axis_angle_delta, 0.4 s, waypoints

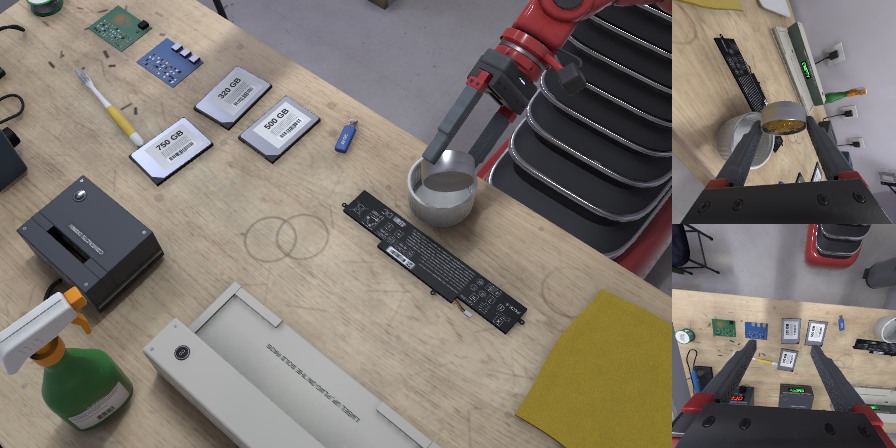R 608 -371 266, 0 0 -100, 0 100 0, 80. L 621 17 102, 88 -1 -47, 44 -31 84, 62. Camera 1087 307 862, -36 -38 -85, -66 75 -6

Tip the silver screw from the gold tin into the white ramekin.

right position: 0.0 0.0 0.0; rotation: -0.63 -0.77 -0.12 0.1
left position: -0.9 -0.8 -0.4; rotation: 0.93 -0.33 -0.15 26.9; gripper: 4.6
